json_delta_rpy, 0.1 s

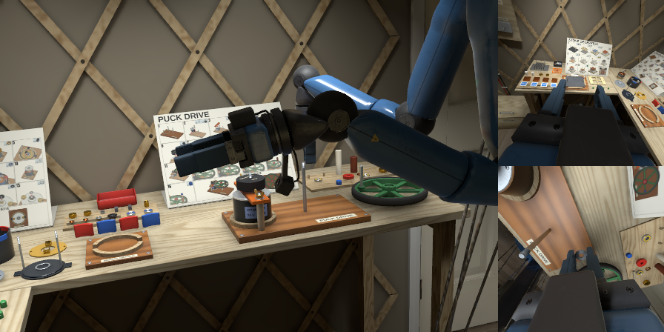R 481 -362 146, 0 -1 -100, 37 -93 1, 23. L 481 402 344, 89 41 -20, 42 -91 0, 56. Base. Camera 135 1076 531, 33 -91 -26, -94 -33 -7

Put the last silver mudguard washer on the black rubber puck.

{"right": {"position": {"x": 12.6, "y": 19.0, "z": 3.6}, "rotation": {"roll": 0.1, "pitch": -0.1, "yaw": -0.5}, "grip": 0.00}}
